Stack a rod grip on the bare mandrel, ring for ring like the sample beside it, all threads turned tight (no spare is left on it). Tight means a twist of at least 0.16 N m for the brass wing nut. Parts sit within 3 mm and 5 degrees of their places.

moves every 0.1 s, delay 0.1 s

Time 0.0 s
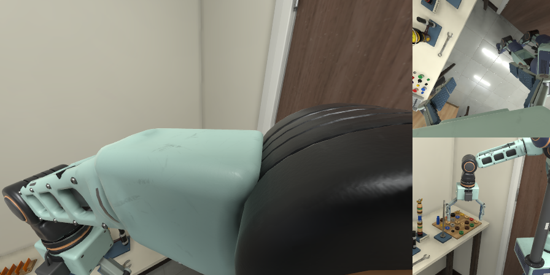C522 R438609292500600500597500477138e516512261

hold
B502502500
B507508500
B515516500
B521522500
B526527500
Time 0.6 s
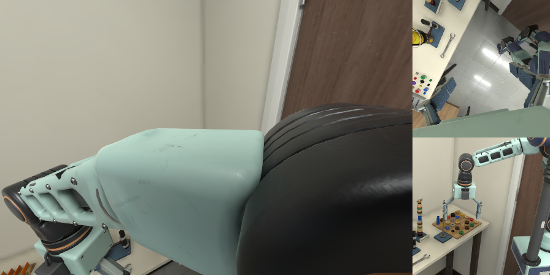C522 R438609292500600500597500477138e516512261

B529531500
B530532500
B528531500
B525527500
B520521500
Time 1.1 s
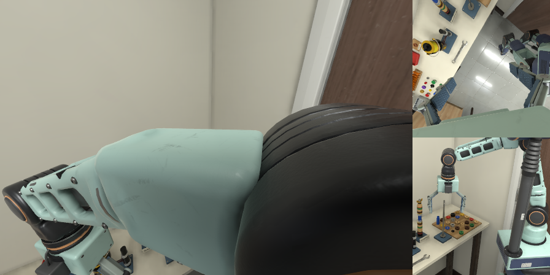C522 R438609292500600499597500477138e516512261

B514515500
B507508500
hold
hold
hold
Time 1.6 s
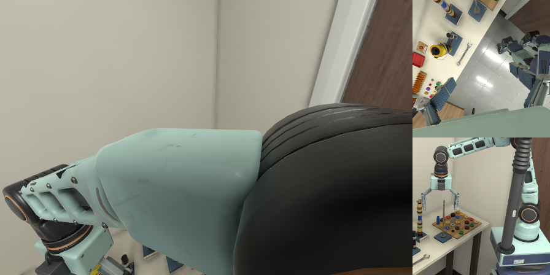C522 R438609292500600499597500477138e516512261

hold
hold
hold
R510507508500500500460
R521514516500500500460
R530520523500499500460
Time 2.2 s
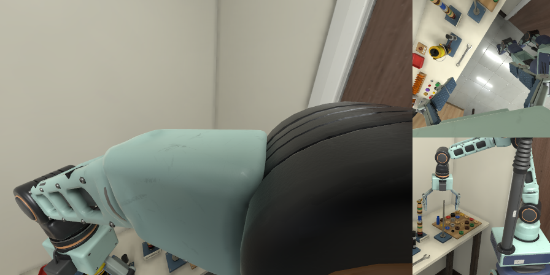C522 R443613296500600500597500477132e518512261

R535523527500499500460
R538525529500500500460
R538525529500500500460
R537525530501499500460
R534525531501499500467
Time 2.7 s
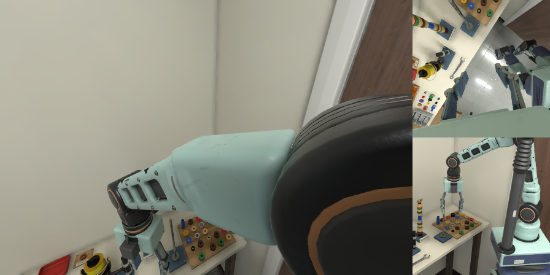C522 R463626311499600500598500478063e522511263

R533526533
R532526534
R530527535500499499500
R528526537
R526527539
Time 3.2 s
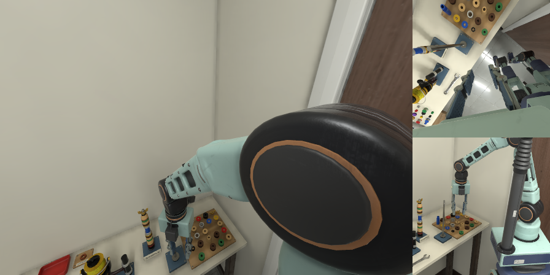C522 R480641330500600499598500480045e520515276

R524527540501500500500
R522526541501499500500
R520526542
R517526542
R516527544
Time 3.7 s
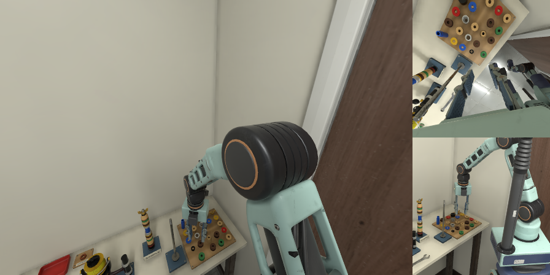C522 R492656353500600499598500481045e519525295

R513526545501499500500
R511526546
R508525546
R506525546
R504525548501499500500
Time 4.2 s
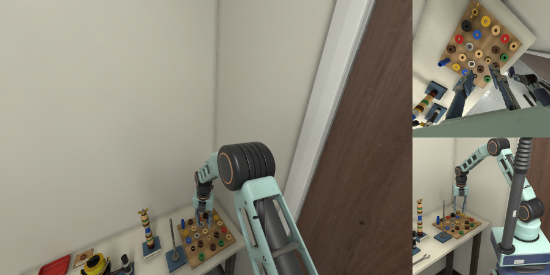C522 R498670378500600499598500481045e519543315

R503525548
R502525548
R502524546
R501520539502499500500
R501515529
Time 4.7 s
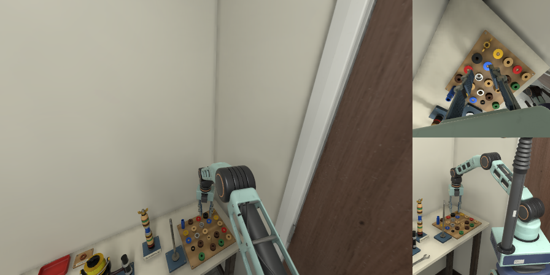C522 R500683402500600499599499483045e519569329

R500507516
hold
R499499501
hold
hold
hold
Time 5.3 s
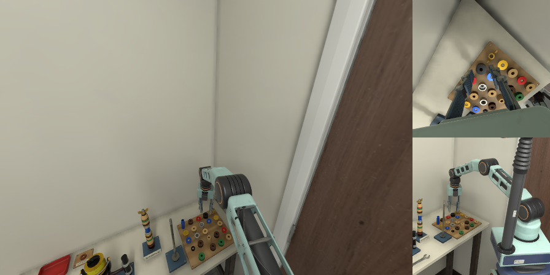C522 R500685407500600500599500483045e519574331

hold
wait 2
R499507498
R499515497
R499518498
R500516499
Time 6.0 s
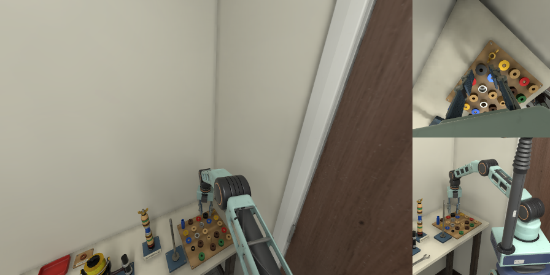C522 R500691406500600500599500483045e519577331

R500509500
hold
hold
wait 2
R500501500
hold
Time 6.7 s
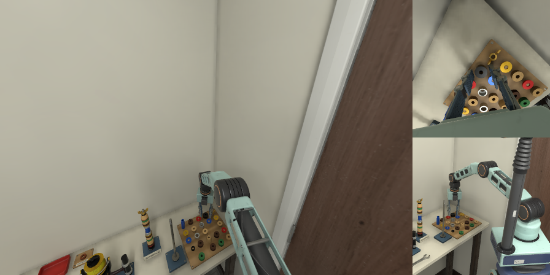C522 R500693406500600500599500483045e518578332

R500502500
R500502500
R500502500
R500502500
R500502500
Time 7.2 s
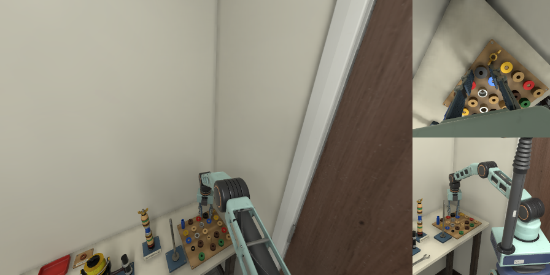C522 R500694406500600500599500483045e518579332

R500502500
R500500500
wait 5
R500499500
R500499500500500500483
hold
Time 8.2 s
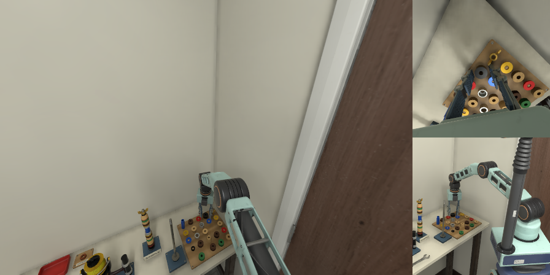C522 R500694406500600500599500483043e518579332

hold
hold
hold
hold
R500500500500500500490
hold
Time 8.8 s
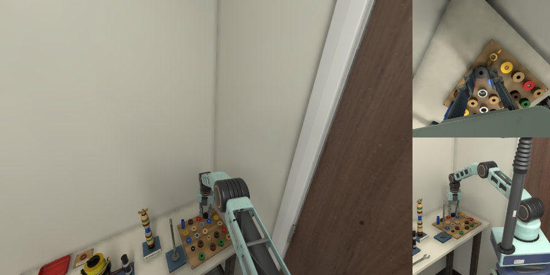C522 R500694406500600500599500483033e518579332

hold
hold
hold
R499485499
R498470498
R494458492500498500500
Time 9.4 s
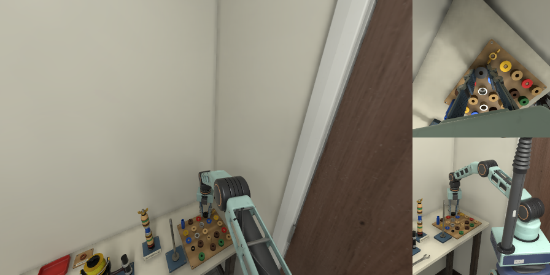C522 R499687405500600501599500483033e518574331

R488455484499495500500
R483455477499493500500
R480458473499492500500
R479460472499491500500
R478459472499491500500
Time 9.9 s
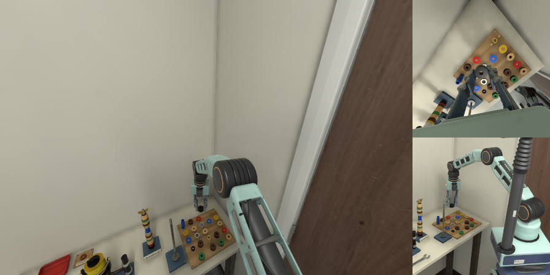C522 R490663393500600501600500496033e517551320

R478459472499491500500
R478460472499491499500
R478460471499491499500
R478461471499492500500
R477462470499491500500
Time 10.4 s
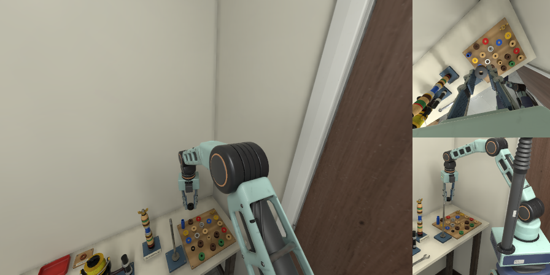C522 R478641378500600500599500513033e515535306

R476465469500491500500
R473469466500491500500
R473473464499491500500
R476481469499493500500
R481489476499495500500
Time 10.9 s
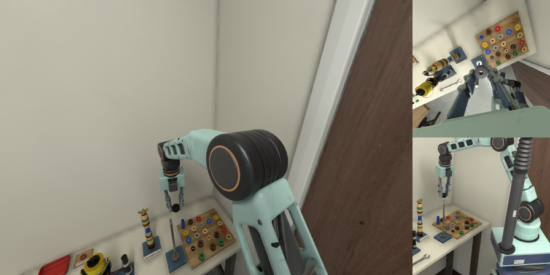C522 R464625360500600501596500529033e513525293

R489496487499497500500
R496499496
hold
hold
hold
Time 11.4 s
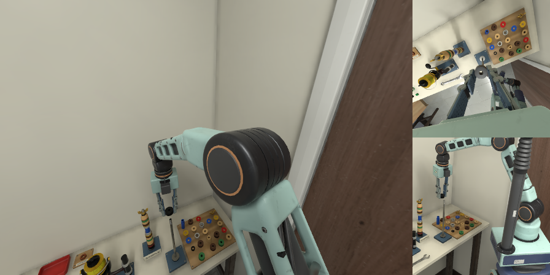C522 R461624356500600500595500532033e513525292

hold
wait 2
R502501494
R504502488
R505502486
R505502488
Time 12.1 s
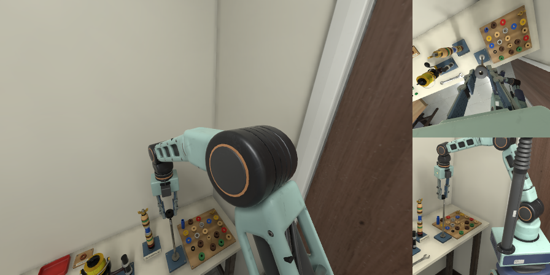C522 R462625353500600500595500532033e514522289

R503501493
hold
hold
hold
R500501500500500500506
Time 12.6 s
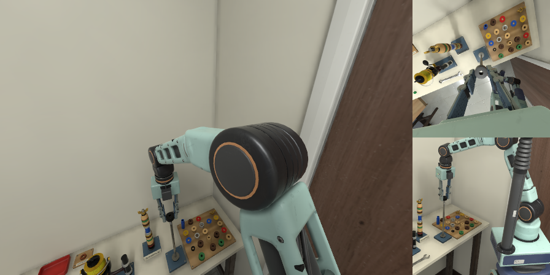C522 R463625351500600500595500532033e515522288

R500502500
R500504500
R499505501
R499506501
R500505500
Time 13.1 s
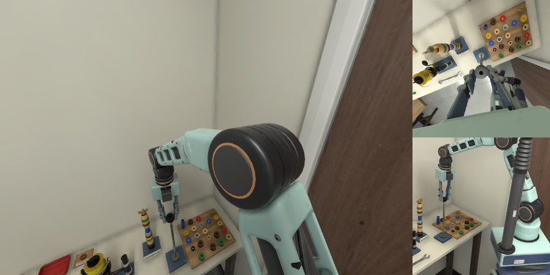C522 R463627351500600500595500532033e514522288

R500504500
hold
hold
hold
R500510500498501499500
R500521501495502498500
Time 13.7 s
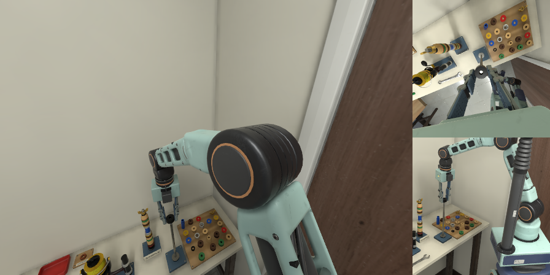C522 R463628351500600500595500532033e514523290

R499530502491503497500
R499534502487505497500
R500537502485506497500
R500537503485505496500
R500537502485505496500
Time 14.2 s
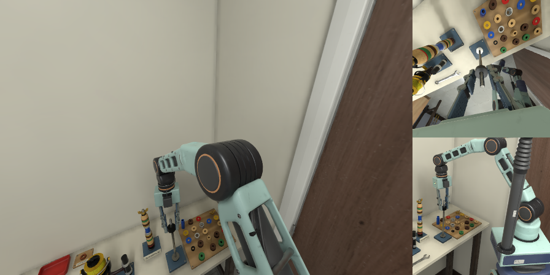C522 R463644351505598480597500525033e508535303

R499538502485506497500
R500538502485506497500
R500537502485506498500
R500536502486506498500
R500535501487505499500
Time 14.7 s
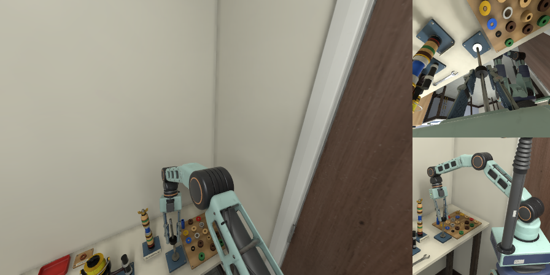C522 R463666353507586449599500513033e502571324

R500537501492503499500
R500539500
R500536500
R500531500
R500519500
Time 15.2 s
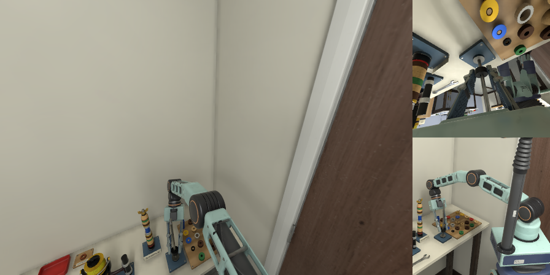C522 R463686353506580440600500509033e500592327

R499508500500500500511
hold
hold
R500500500
hold
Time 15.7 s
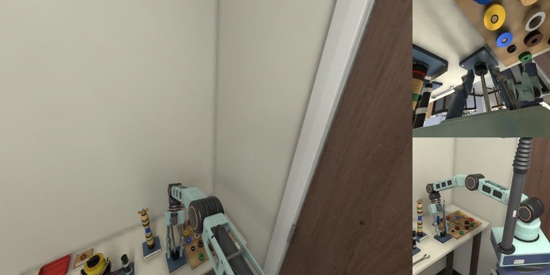C522 R463690353506580440600500509044e499594327

hold
hold
R499492512502500501500
R499485524505500501500
R502483528507502500500
R506486524508503500500
